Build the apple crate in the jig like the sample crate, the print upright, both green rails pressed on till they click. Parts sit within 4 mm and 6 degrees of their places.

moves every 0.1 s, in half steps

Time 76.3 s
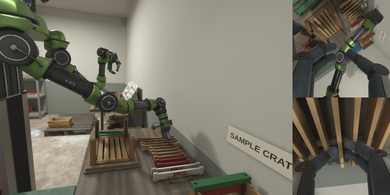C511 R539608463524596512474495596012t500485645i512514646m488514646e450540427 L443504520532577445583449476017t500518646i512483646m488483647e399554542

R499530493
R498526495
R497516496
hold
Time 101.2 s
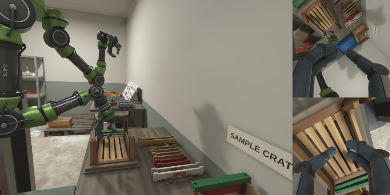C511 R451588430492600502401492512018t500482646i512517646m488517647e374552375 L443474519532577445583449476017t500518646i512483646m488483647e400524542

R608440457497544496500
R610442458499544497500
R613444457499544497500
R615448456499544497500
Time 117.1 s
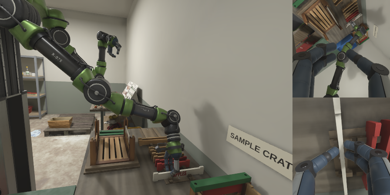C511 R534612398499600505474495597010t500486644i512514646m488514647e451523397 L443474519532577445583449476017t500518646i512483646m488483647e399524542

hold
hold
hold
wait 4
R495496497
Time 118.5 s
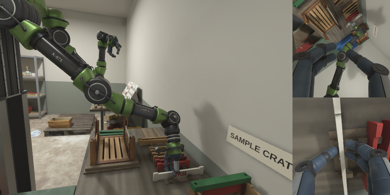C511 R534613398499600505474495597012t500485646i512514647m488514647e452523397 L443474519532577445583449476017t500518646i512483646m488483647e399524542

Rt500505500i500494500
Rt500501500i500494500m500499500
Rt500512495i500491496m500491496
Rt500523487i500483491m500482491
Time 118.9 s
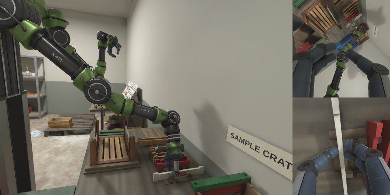C511 R534613398499600505474495597005t500488646i512510648m488510647e452523397 L443474519532577445583449476017t500518646i512483646m488483647e399524542

Rt500531480i500477486m500475486
Rt500529482m500476487
R496490498i500476487m500475487
R496476498
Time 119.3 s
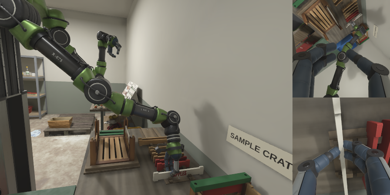C511 R534613398499600505474495597002t500490644i512510646m488510647e451523397 L443474519532577445583449476017t500518646i512483646m488483647e399524542

R496462498501498498500
R496454498502492496500
R486450501501484494500
R469444506501478494500
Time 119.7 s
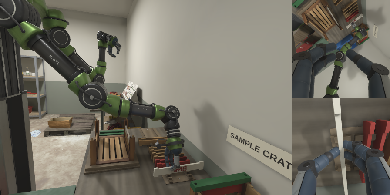C511 R534607398500600505472495596002t500490644i512510646m488510647e445529395 L443474519532577445583449476017t500518646i512483646m488483647e399524542

R447436514499472493500
R424428522499468493500
R406424526499466493500
R395422529501466494500
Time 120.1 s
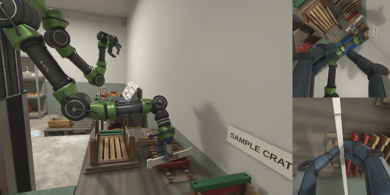C511 R523594401504600505454497589002t500490644i512510646m488510647e428541394 L443474519532577445583449476017t500518646i512483646m488483647e399524542

R391424531502464496500
R389426532502464496500
R388428534502462496500
R388428534502460496500
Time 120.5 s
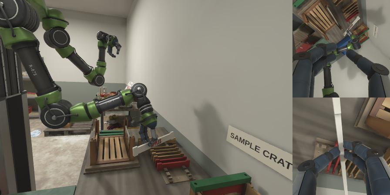C511 R504581406506600507436498577002t500490644i512510646m488510647e410549391 L443474519532577445583449476017t500518646i512483646m488483647e399524542

R387432536501458498500
R384440536501456498500
R382452540500456500500t500527484
R381468542499454502500
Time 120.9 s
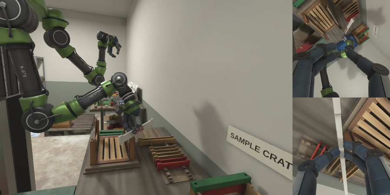C511 R484570413506599509419500558002t500490644i512510646m488510647e395552388 L443474519532577445583449476017t500518646i512483646m488483647e399524542

R382482544498454504500
R384494545499452506500
R387500547498454508500
R391504545498454508500
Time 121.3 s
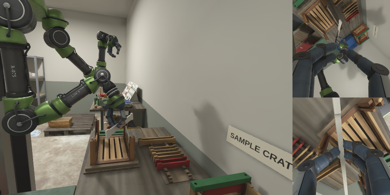C511 R464568420501600508406498533002t500490644i512510646m488510647e382553382 L443474519532577445583449476017t500518646i512483646m488483647e400524542

R393506544498454508500
R399506542499452506500
R404508541499454506500
R413510537498454508500
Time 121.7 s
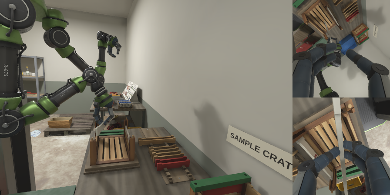C511 R446569428496600505400495506002t500490644i512510646m488510647e374552374 L443474519532577445583449476017t500518646i512483646m488483647e400524542

R428514531498458508500
R445520522499460506500
R463524514500466504500
R479526505500474504500
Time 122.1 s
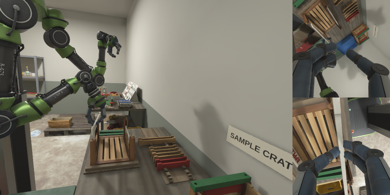C511 R435572432491600502402492482002t500490644i512510646m488510647e371551369 L443474519532577445583449476017t500518646i512483646m488483647e400524542

R491520500501482503500
R496512498
hold
hold
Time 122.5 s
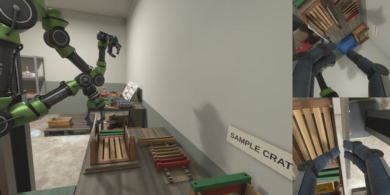C511 R434575433490599501404491474002t500490644i512510646m488510647e370551368 L443474519532577445583449476017t500518646i512483646m488483647e400524542

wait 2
R499500497
R501500498
hold
R501500498
Rt500526485i500475487m500474486
hold
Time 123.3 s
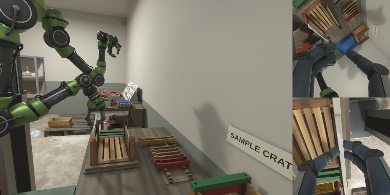C511 R435575433490599501404491474002t500490644i512510646m488510647e370551368 L443474519532577445583449476017t500518646i512483646m488483647e400524542

hold
R499504497501500503500
R500510496502500505500
R500516496504500505500
R501518494505500503500
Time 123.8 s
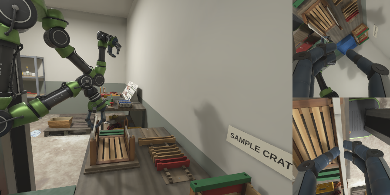C511 R435577432488599502404489474002t500490644i512510646m488510647e369551368 L443474519532577445583449476017t500518646i512483646m488483647e400524542

R499514493
R499510493
R498506495498500499500
R499506497496500500500
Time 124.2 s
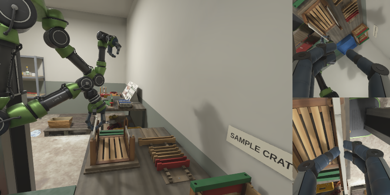C511 R435579432487599503404489474002t500490644i512510646m488510647e368550367 L443474520532577445583449476017t500518646i512483646m488483647e400524542

R499506497492500498500
R499506497492500498500
hold
hold
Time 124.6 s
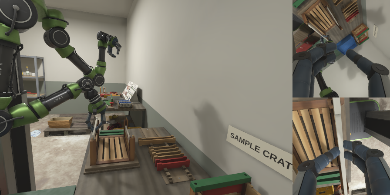C511 R435580432488599499404488474002t500490644i512510646m488510647e369551368 L443474520532577445583449476017t500518646i512483646m488483647e400524542

hold
R497512496
R497528496499500497500
R497552496
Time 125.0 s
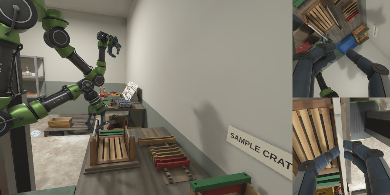C511 R435583433489599499404489474002t500490644i512510646m488510647e369551367 L443474520532577445583449476017t500518646i512483646m488483647e400524542

R499568497
R499572497
R499564497
R499548497
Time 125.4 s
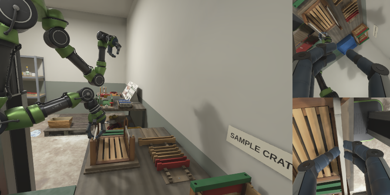C511 R435594433489599498404489474002t500490644i512510646m488510647e367550365 L443474519532577445583449476017t500518646i512483646m488483647e400524542

R499532497
R499518497
hold
hold
R499500497
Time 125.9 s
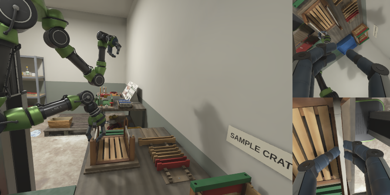C511 R435597433489599499404489475002t500490644i512510646m488510647e367550365 L443474519532577445583449476017t500518646i512483646m488483647e400524542

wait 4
Rt500525486i500475486m500474485
hold
hold
Rt500524487i500476487m500475486 L499500497t500499500m500501500
Rt500512495i500488495m500487495 L505510491500494504500t500498499i500501500m500502499
R498502499t500499500i500500501m500500501 L512524486498490508500t500493497i500505498m500506498
Rt500498500i500502500m500502500 L523544479498482512500t500498499i500501500m500502499
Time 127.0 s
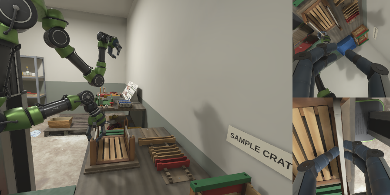C511 R435597433489599499404489474004t500489645i512510647m488510647e367550365 L444476519532578446584450479014t500516645i512484646m488485646e400526540

R496500498t500498500i500503500m500503500 L533560473498474517500t500493498i500505499m500505499
R497488496502502501500t500497499i500503499m500503499 L539572467497468521500t500490496i500508497m500508497
R497476496502508501500t500495500i500506499m500506499 L544580462498464524500t500487495i500510497m500510497
R500474496506524501500t500495501i500505500m500505500 L545584461497462526500t500506503i500497502m500496502
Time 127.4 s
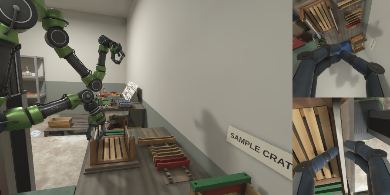C511 R435595432489599500403489477013t500484644i512515646m488515646e367550364 L452490513531581450593463497000t500504640i512493643m488494643e400533529

R501478494508542502500i500503500m500503500 L545586461497462526500
R509482487511556501500 L544586462497460526500i500493503
R515484481511566501500 L544586462498460524500
R524486472512574502500 L545586463498460524500
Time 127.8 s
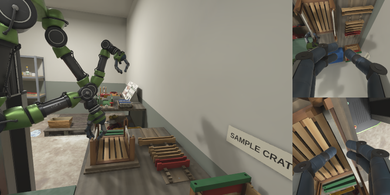C511 R437592430489599510401488510018t500482646i512517646m488517646e366550365 L460505507529584455595478520012t500515646i512486647m488486647e397540514

R529488468512580502500 L545588463499460522500
R534488464513584501500 L545588461499460522500
R535488462513586501500 L545588461502460522500
R535490462515588502500 L545588461502458522500
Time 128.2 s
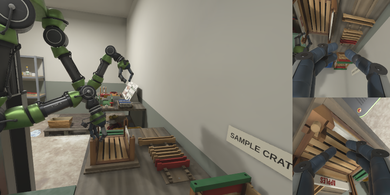C511 R443590425496597522418484555018t500482646i512517646m488517646e365550368 L468521501527588461590491542013t500516646i512486647m488486647e392545502

R534490464517590502500 L544588462500458521500
R531492465517590502500 L544590462500458521500
R528492465520590502500 L544590462501458519500
R524494465520588502500 L545592461502458517500
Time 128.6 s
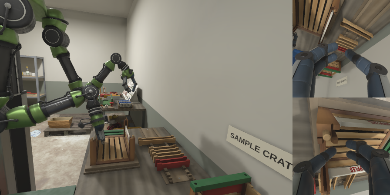C511 R449589419510594532458475587018t500482646i512517646m488517646e365550371 L476537494525591467577502564013t500516646i512486647m488486647e389547495

R521494466522588501500 L543592460502456517500
R517494466524588502500 L543592460502456517500
R514494467525588500500 L543592460503456515500
R513494468528586499500 L545594461503458515500
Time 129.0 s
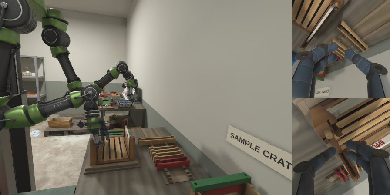C511 R453588413527589536507461592018t500482646i512517646m488517646e363550373 L484553488523594475557508582013t500516646i512486647m488486647e389547490

R512494470529586498500 L546594459504458514500
R513492473531586497500 L544594458504456514500
R514490475533586498500 L541596459505456512500
R513488477535584499500 L541596459505456512500
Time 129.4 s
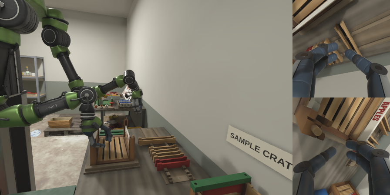C511 R456586408546582533549445568018t500482646i512517646m488517646e359549375 L492570481520596482533510594013t500516646i512486647m488486647e394545485

R514486478537584500500 L541598459505456512500
R517482482538584501500 L540596460506454510500
R520478484537584502500 L539596462506454510500
R521476487538582505500 L535596465505454507500
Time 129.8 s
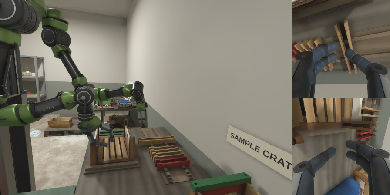C511 R459583405559577525571436528018t500482646i512517646m488517646e357549377 L499585475517598490510509599013t500516646i512486647m488486647e404539480

R523472488539582508500 L532596467505456507500
R524468490543580510500 L522590473504460505500
R524464493543580513500 L514578483504464505500
R525462496544578515500 L505562491503472504500
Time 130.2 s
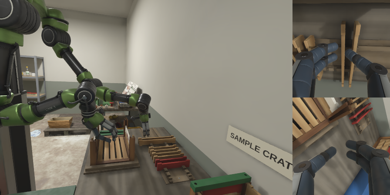C511 R464578403564576513576440476018t500482646i512517646m488517646e359550380 L504601470515599497485506599013t500516646i512486647m488486647e416530475

R525458496542578519500 L499544497504478502500
R529452493544578520500 L496524500
R533446491545576522500 L495510502500494500500
R536440488546576523500 L496500503
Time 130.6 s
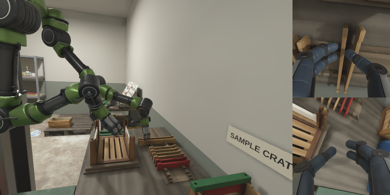C511 R470570402557582504556465425018t500482646i512517646m488517646e367552383 L504607470514599499475504597013t500516646i512486647m488486647e421525473

R540436486546574523500
R541436484545570522500
R539440483539564520500 L497498501
R531450485532552516500
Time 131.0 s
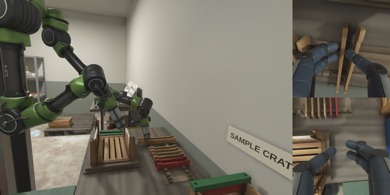C511 R477559399547588505523493403018t500482646i512517646m488517646e379553384 L504607470514599499475504597013t500516646i512486647m488486647e421525473

R522460489526540510500
R510476494515524506500
R504488497
hold
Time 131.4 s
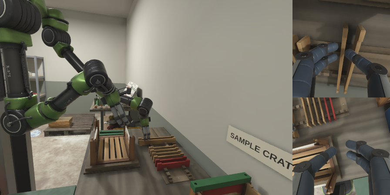C511 R479555398545589506509502400018t500482646i512517646m488517646e384553383 L504607470514599499475504597013t500516646i512486647m488486647e421525473

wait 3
R496498503 L496498503
R495498504 L497498505
hold
hold
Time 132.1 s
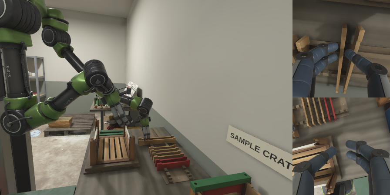C511 R479555398545589506509502400018t500482646i512517646m488517646e384553383 L504607470514599499475504597013t500516646i512486647m488486647e421525474

hold
hold
L497512501
L496526503498502499500
L496530503
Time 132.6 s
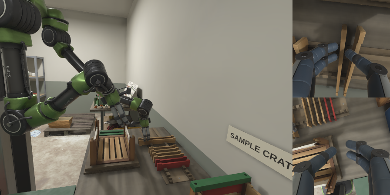C511 R479555398545589506509502400018t500482646i512517646m488517646e384553383 L504610470514599499475505597013t500516646i512486647m488486647e421524474

L496522503
L497510501
hold
hold
hold
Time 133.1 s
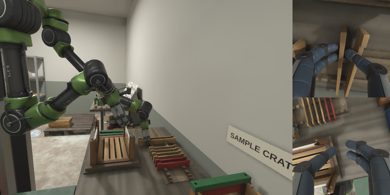C511 R479555398545589506509502400018t500482646i512517646m488517646e384553383 L504613470515599498476505597013t500516646i512486647m488486647e423523473

Lt500494500i500505500m500505500
hold
Lt500494500i500506500m500506500
Lt500498499i500501499m500501499
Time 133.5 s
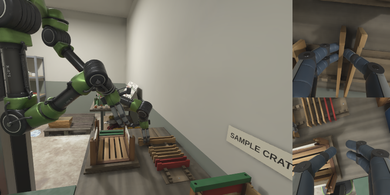C511 R479555398545589506509502400018t500482646i512517646m488517646e384553383 L504613470515599498476505597006t500512646i512489647m488489647e423523473

Lt500488494i500509496m500510496
L497500501t500477487i500518491m500518491
Lt500470481i500524487m500524487
L497498501t500472482m500524487
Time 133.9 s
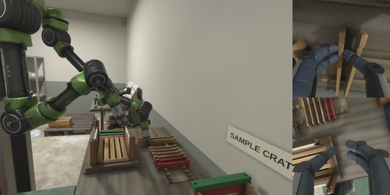C511 R479555398545589506509502400018t500482646i512517646m488517646e384553383 L504613470515599498476505597002t500509644i512489646m488490646e423523473

L497490501t500473483
L496476503
L496466503500502500500
L497466501500508500500
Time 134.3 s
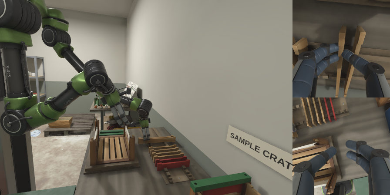C511 R479555398545589506509502400018t500482646i512517646m488517646e384553383 L504609470515599498476505597002t500509644i512490646m488490646e421525474

L497470501500516500500
L492472502500522500500
L488466505500530500500
L481460505499536502500
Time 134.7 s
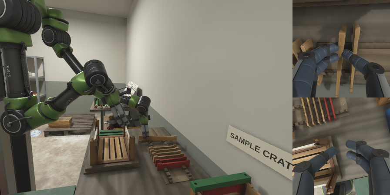C511 R479555398545589506509502400018t500482646i512517646m488517646e384553383 L504605470514599497487505599002t500509644i512490646m488490646e416530475

L473454508499542502500
L466450508499544502500
L460450510499546502500
L458452509497546501500
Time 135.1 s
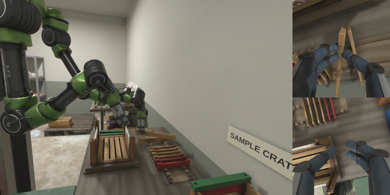C511 R479555398545589506509502400018t500482646i512517646m488517646e384553383 L498596471511599492517506598002t500509644i512490646m488490646e406538478

L458454509497546501500
L457456508497546501500
L457456508499546502500
L457456508497546501500
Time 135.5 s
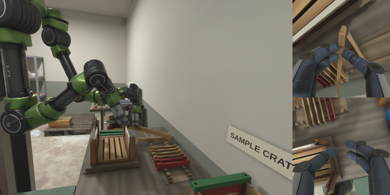C511 R479555398545589506509502400018t500482646i512517646m488517646e384553383 L490588472507599488543507590002t500509644i512490646m488490646e396543481

L457456508497546501500t500474485i500524488m500525487
L457458508497546501500
L455460507496546500500
L457460508496546500500
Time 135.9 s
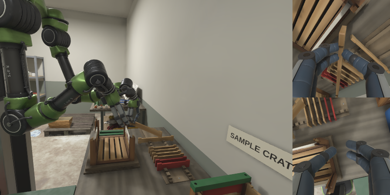C511 R479555398545589506509502400018t500482646i512517646m488517646e384553383 L483581473503599485566509574002t500509644i512490646m488490646e389547484

L458464509496546500500
L461468508496544498500
L464474507496540498500
L469480510496536498500
